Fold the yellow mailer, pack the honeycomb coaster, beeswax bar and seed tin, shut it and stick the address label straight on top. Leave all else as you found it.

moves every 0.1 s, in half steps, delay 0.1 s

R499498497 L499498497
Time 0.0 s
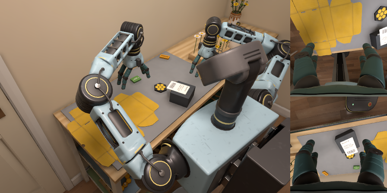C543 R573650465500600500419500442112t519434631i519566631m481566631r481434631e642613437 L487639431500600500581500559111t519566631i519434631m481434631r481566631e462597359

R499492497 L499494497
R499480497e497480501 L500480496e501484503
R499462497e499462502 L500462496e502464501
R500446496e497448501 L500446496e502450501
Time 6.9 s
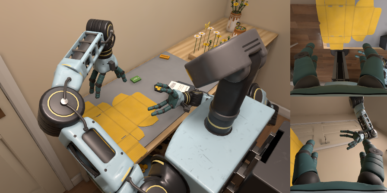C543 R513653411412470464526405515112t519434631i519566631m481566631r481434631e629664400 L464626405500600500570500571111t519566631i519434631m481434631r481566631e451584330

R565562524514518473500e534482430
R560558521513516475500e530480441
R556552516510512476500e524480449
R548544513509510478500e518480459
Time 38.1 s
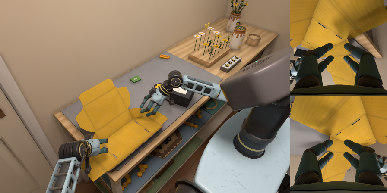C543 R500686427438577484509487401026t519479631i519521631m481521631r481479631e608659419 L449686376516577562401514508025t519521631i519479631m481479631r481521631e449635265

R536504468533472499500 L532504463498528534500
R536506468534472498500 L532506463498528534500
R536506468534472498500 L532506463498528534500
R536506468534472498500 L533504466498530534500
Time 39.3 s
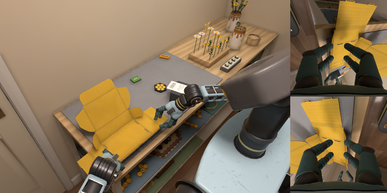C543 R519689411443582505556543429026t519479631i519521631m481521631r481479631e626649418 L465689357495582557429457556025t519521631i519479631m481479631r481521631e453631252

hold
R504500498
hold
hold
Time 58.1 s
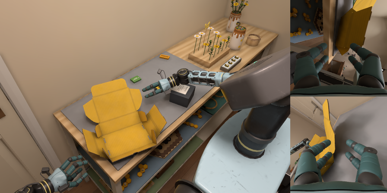C543 R501684457408532476506571571036t519474631i519526631m481526631r481474631e611644427 L434695356564530571514405528054t519535631i519465631m481465631r481535631e451644272

R439500469497494508500
R437500468496492507500t500505500i500495500m500495500r500505500
R441500470496492507500
R444498472497494508500t500505500i500495500r500506500
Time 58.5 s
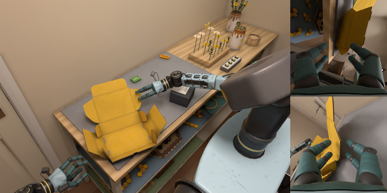C543 R490684452408527471500572569032t519476631i519524631m481524631r481476631e603647426 L434695356564530571514405528054t519535631i519465631m481465631r481535631e451644272

R448498474497494508500t500505500i500495500m500495500r500506500
R454498476497494508500t500505500i500495500m500495500r500506500
R468500483t500505500i500495500m500495500r500506500 L503498499
R486500492499498502500t500505500i500495500m500495500r500506500
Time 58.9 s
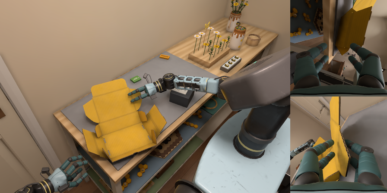C543 R481684447408522467493573568019t519483631i519518631m481518631r481483631e594650425 L434695356564530571514405528054t519535631i519465631m481465631r481535631e451644272

Rt500505500i500495500m500495500r500506500
Rt500505500i500495500m500495500r500506500
Rt500505500i500495500m500495500r500506500
Rt500505500i500495500m500495500r500506500
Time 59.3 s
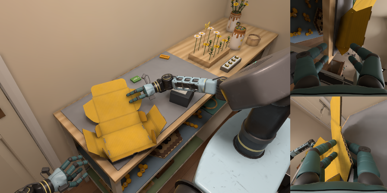C543 R480684447408522466493573568008t519489631i519513631m481513631r481490631e592650425 L434695356564530571514405528054t519535631i519465631m481465631r481535631e451644272

Rt500505500i500495500m500495500r500505500
R502496497502500501500t500505500i500495500m500495500r500501499
R507488488514498508500t500505497i500491496m500491496r500511495
R512478477524494518500t500516490i500474484m500474484r500528482
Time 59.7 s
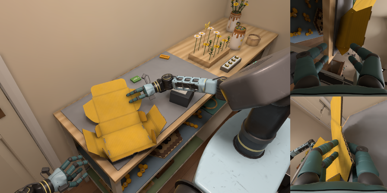C543 R480684447408522467492573568000t519493632i519509632m481509632r481492632e592650425 L434695356564530571514405528054t519535631i519465631m481465631r481535631e451644272

R516470467533492523500t500526482i500461469m500462469r500540467
R517468466535490524500t500527480i500459464m500460465r500542462
R518472464537490523500
R518474464537490523500t500525482r500541463
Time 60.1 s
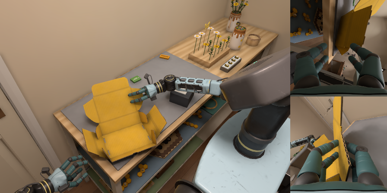C543 R482679442407517466481557580000t519496629i519508631m481507630r481495631e598651424 L434695356564530571514405528054t519535631i519465631m481465631r481535631e451644272

R520478461537490523500
R521480459537490523500m500461466
R521482459538488522500
R519486458537488520500e519520484
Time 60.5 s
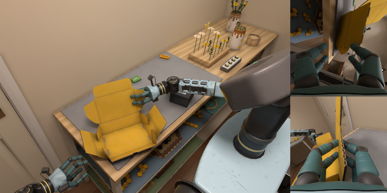C543 R485675435407512464470533589000t519495629i519507630m481507630r481495631e604653423 L434695356564530571514405528054t519535631i519465631m481465631r481535631e451644272

R519492455535486519500e513538471
R519498458533486518500e506554459
R515502472523490512500e502546466
Re498528480
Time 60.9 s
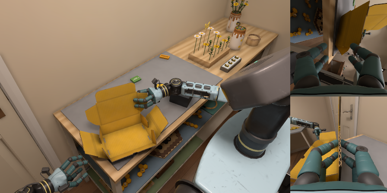C543 R488673427409510460461510591000t519495629i519507630m481506630r481495631e608658419 L434695356564530571514405528054t519535631i519465631m481465631r481535631e451644272

hold
hold
hold
L513498506500498500500
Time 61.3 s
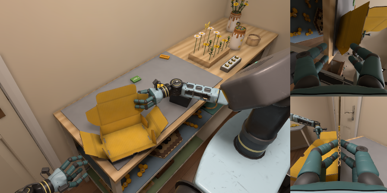C543 R488673427409510459460507591000t519495629i519507630m481506630r481494631e608661417 L434695356564530571514405528054t519535631i519465631m481465631r481535631e451644272

L523498512
L532498517503496499500e500494486
L535498519503496499500t500502500i500499500m500498500r500502500
L544498520502494497500
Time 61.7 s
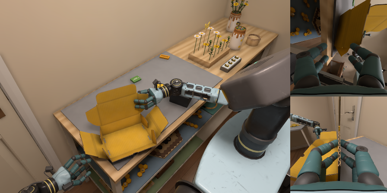C543 R488673427409510459460507591000t519495629i519507630m481506630r481494631e608662417 L438695358563529572513405528054t519535631i519465631m481465631r481535631e451644271

L553496521503492495500t500502500i500498500m500498500r500502500
L559496523503490495500
L561496524506488494500t500502500i500498500m500498500r500502500
L562496525506488494500
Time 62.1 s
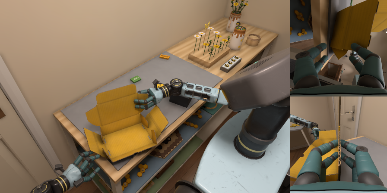C543 R488673426409510459459507591000t519495629i519507630m481506630r481494631e608662417 L447695362560526575509404526057t519537631i519463631m481463631r481537631e451643266

L561498524504488493500m500499500
L558498524503490495500
L552498523503492495500
L538498519
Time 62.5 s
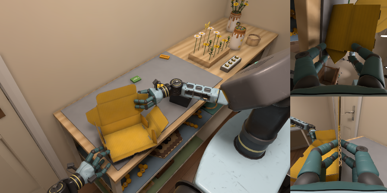C543 R488673426409510459459507591000t519495629i519507630m481506630r481494631e608662417 L457694367555522580504403524060t519538631i519462631m481462631r481538631e453644262

R504508498e498508492 L522498514504500500500
R505506496499500497500e499510490 L507494516508500505500
R504506493e502510489 L497492520512500507500t500500501
R506506490499502494500e506506494 L494488525517500511500
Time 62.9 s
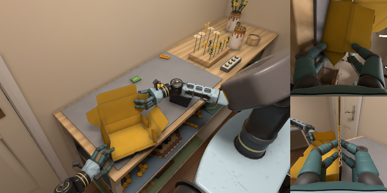C543 R489673426409510459460507591000t519495629i519507630m481507630r481495631e608662416 L460694369554520582504402521059t519538631i519462631m481462631r481538631e454645262

R507506488e508502498 L493486526520502513500
R507508488 L494486525519500514500
R506508490498500496500 L499486521517500515500m500502500
Ri500462466 L507488516510500522500m500504500
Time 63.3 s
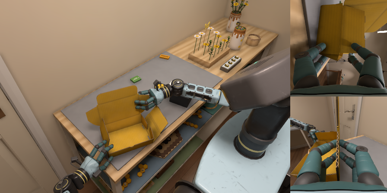C543 R489673425409511460461507592000t519494629i519506630m481507630r481495630e609663415 L458692373553515583511401510061t519538632i519461631m481459631r481538631e454648264

L513490513503502530500
L516494512494502536500t500498499i500506500m500506500r500496500
L519496512492500540500t500494499i500511500m500510500r500490500
L519498512488500542500t500491499i500517499m500515499r500486499
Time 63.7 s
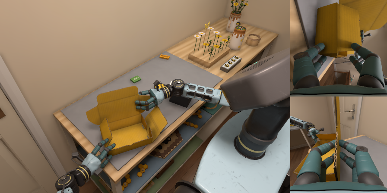C543 R490672425409512460461507592000t519494629i519506629m481507630r481495630e610662415 L459691374550525583529405511062t519537631i519459631m481460631r481536631e453646263

L520500510488500542500
Rt499526483i500462468 L517500511491500541500t499495499i500513499m500510499r500497499e486458500
L515500510495500539500t499498500i500509499m500506500r500502500e488464504
L512500507498500534500t499500500i500507499m500503500r500504500
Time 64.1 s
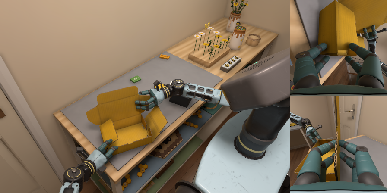C543 R490672424409512460461507592000t519494629i519506629m481507630r481495630e610662415 L461692375540543581551416519051t519531630i519464631m481468630r481526630e451639261

L508502505498500529500t500500501i500505500m500500501r500505501
L504504505499500525500t500500501i500506500
L502504504497500524500i500502501m500500501r500500501
L502506504493498526500t500494499i500511499m500508499r500491499
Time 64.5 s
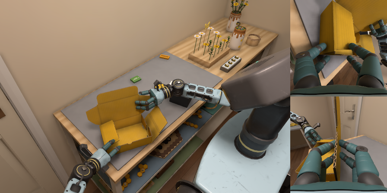C543 R490672424409512460461507592000t518494629i519506629m481507630r481495630e610662415 L462693375532550581565427520052t519532631i519463631m481469631r481530631e450634261

L504506505491498530500
L504506505485500531500m500508499r500491499
L501512506480502528500e482426552
L497514505472506523500r500491499e487444551
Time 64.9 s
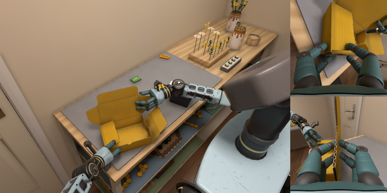C543 R490672424409512460461507592000t518494629i519506629m481507630r481495631e610662415 L462693375522559578576439525046t519527630i519465631m481476630r481529631e447626265

L494508506465508514500e491470544
L491504506458510507500e494482543
L491502506457512501500i500503500m500499500r500501500e495486549
L491500506457514501500t500499500i500501500r500502500
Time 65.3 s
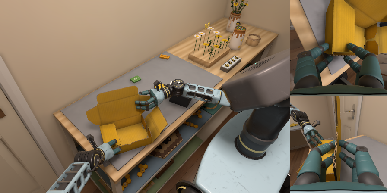C543 R490672424409512460461508592000t518494629i519506629m481507630r481495631e610662415 L461695376520575563581451532041t519527630i519470630m481477630r481521630e446618273

L494498506458514502500t500494500i500505500m500504500r500496500
L494500506458512507500t500493499m500505499r500495499
L497502505458510511500i500505500m500505499r500494499
L497504505459510517500t500494499i500507499m500504499r500495499
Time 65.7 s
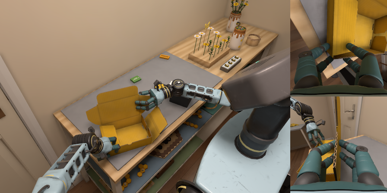C543 R490672424409512460461508592000t518494629i519506629m481507630r481495631e610662415 L460695376523589540585461536036t519525630i519472630m481480630r481519629e445615283

L497504505458508519500
L499506506460506522500m500502500
L499508506461504525500
L499514506464502527500
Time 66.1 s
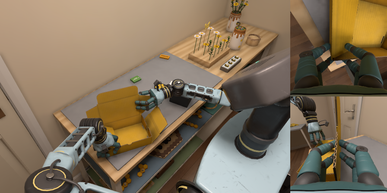C543 R490672424409512460461508592000t518494629i519506629m481507630r481495631e610662415 L460696376514598517590480539030t519521630i519474630m481483629r481515629e447611296

L500518504468502529500i500505499e533482579
L498516503479500522500t500497500i500507499m500502500r500497500
L494508501m500503499
L491506499t500496500i500509499m500505499r500496500
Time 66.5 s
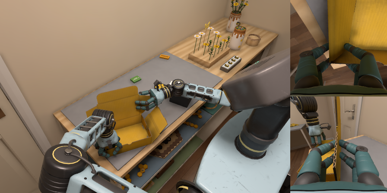C543 R490672424409511460461508592000t518494629i519506629m481507630r481495631e610662415 L460698377500600501592500539027t519519629i519475630m481484629r481513629e452608308

L489504498t500495499i500511498m500506498r500494498
L489504498498500499500t500494499i500511498m500506499r500493498
L491504499t500492498i500512497m500507498r500492497
L491504499499498497500t500491498i500513497m500506498r500492498
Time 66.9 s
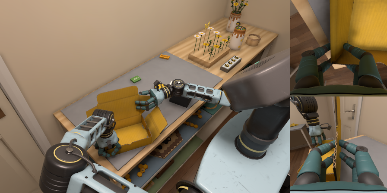C543 R490672424409511460461508592000t518494629i519506629m481507630r481495631e610662415 L459698376499600500592501539021t519517630i519479630m481491628r481509628e452608309

L491502499t500490497i500514496m500507497r500492497
Lt500490497i500515495m500507497r500492497
Rt500526482i500463469m500461465 Lt500490497i500516495m500508497r500491497
Lt500489496i500517494m500509496r500490496
Lt500488495i500519493m500510495r500488495
